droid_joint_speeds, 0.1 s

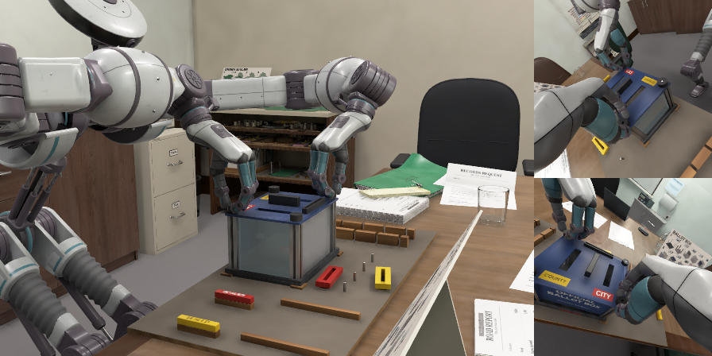R joints 143 50 -99 140 64 -91 102, 585 -114 916, -1 1 -100, 98 -20 -1, 15, tips 22 39 153, 34 75 154, 9 75 155. L joints 129 41 -86 93 124 -76 -61, 727 79 916, 1 0 -100, 34 94 0, 15, tips 22 -41 154, 34 -76 154, 9 -76 154. Torso joints 275. Base. Camera 1177 -1154 1223, -43 88 -21, 90 44 -1

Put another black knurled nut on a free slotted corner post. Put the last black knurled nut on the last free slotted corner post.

[0.26, -0.55, -0.30, -0.30, 0.73, -0.69, 1.85, 0.99, 0.000, 0.000, 0.000, 0.000, 0.000, 0.000, 0.000, 0.000, 0.000, 0.08, -0.47, -0.12, -0.50, 0.21, -1.12, -1.63, 1.00, 0.000, 0.000, 0.000, 0.000, 0.000, 0.000, 0.000, 0.000, 0.000, 0.004, 0.000, 0.000, 0.00]
